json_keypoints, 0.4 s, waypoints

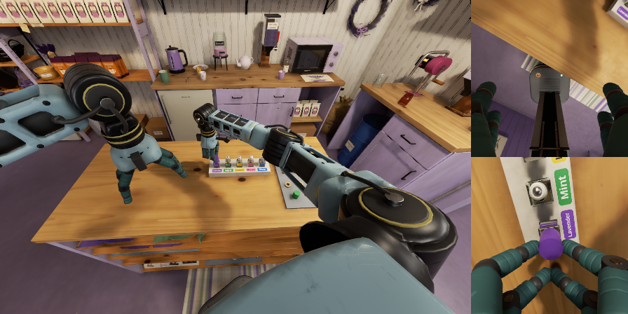R 599 -221 101, 0 0 -100, -75 66 0, 19, tips 18 -16 130, 19 19 130, -19 6 130, -19 -4 131. L 409 8 313, 0 0 -100, 0 -100 0, 112, tips 19 66 131, 19 -66 131, -19 -66 131, -19 66 131. Head -33 47. Camera 113 -36 636, 57 -37 -73, -54 -84 0
{"right": {"points": [599.0, -220.7, 221.0, 613.8, -233.6, 101.0, 584.5, -207.5, 101.0], "thumb": [17.9, -16.3, 130.1], "index": [18.6, 19.2, 130.3], "middle": [-18.6, 6.1, 130.2], "ring": [-18.6, -3.7, 130.8]}, "left": {"points": [408.9, 7.9, 432.7, 409.2, -57.9, 312.7, 409.2, 73.8, 312.8], "thumb": [18.6, 66.1, 131.0], "index": [18.6, -66.1, 131.0], "middle": [-18.6, -66.1, 131.0], "ring": [-18.6, 66.1, 131.0]}, "head": [-0.575, 0.821]}

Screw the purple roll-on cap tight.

{"right": {"points": [599.6, -221.3, 221.0, 609.1, -230.3, 101.0, 590.6, -212.4, 101.0], "thumb": [17.8, -15.3, 130.1], "index": [18.6, 20.0, 130.2], "middle": [-18.6, 5.0, 130.2], "ring": [-18.6, -4.7, 130.8]}, "left": {"points": [408.5, 7.7, 432.9, 409.0, -58.0, 312.8, 408.7, 73.7, 313.0]}}
